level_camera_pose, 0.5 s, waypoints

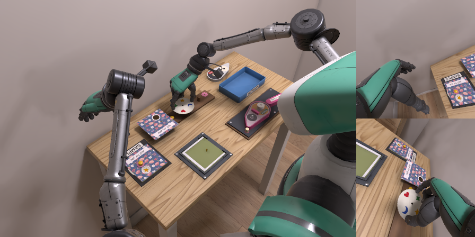R 11 828 855, -1 100 1, -86 -1 -51, 44, tips 15 6 124, 15 87 125, 6 44 67, -10 41 60, -21 40 54. L -187 617 566, 0 100 0, 81 0 -58, 96, tips 15 12 123, 21 -106 124, 4 -106 125, -13 -107 122, -28 -104 102. Base. Camera 1682, -1 73 68, 100 1 0
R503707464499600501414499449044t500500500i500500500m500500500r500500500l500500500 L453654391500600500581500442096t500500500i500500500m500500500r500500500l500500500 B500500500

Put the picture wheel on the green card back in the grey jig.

R505704463499600501401499485029t500506500i500494500
